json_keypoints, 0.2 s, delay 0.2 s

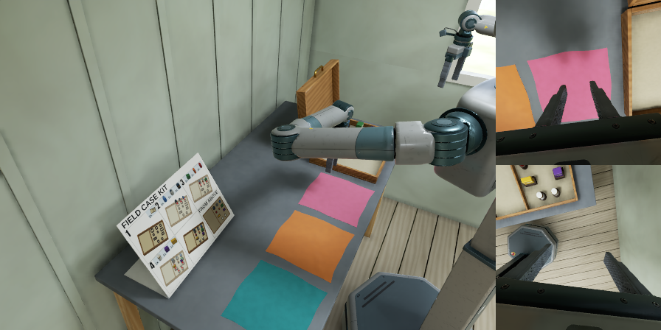R 427 -484 368, -1 -1 -100, 5 -100 1, 112. L 492 145 129, 0 0 -100, 38 -93 0, 49. Base. Camera -271 1130 1045, 64 -47 -61, -59 -81 0
{"right": {"points": [427.9, -482.6, 488.1, 423.9, -417.7, 367.6, 430.0, -549.6, 368.7]}, "left": {"points": [491.7, 144.8, 249.0, 505.1, 113.3, 128.9, 479.1, 177.4, 129.1]}, "base": [0.0, 0.0, 0.000]}

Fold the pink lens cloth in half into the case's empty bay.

{"right": {"points": [450.4, -387.6, 449.8, 443.7, -327.0, 329.8, 456.5, -448.3, 329.8]}, "left": {"points": [517.2, 177.9, 221.5, 530.8, 146.5, 101.4, 504.8, 210.5, 101.6]}, "base": [-0.2, 0.1, 0.000]}
